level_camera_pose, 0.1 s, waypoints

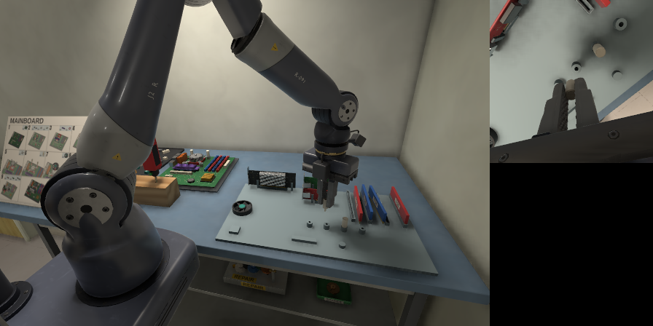R 173 334 476, 0 100 0, 69 0 -72, 11. Base. Camera 424, -3 42 91, 100 7 0
R543584369500600500569500428011 B500500500

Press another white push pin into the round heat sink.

R533574379499600500570501428000
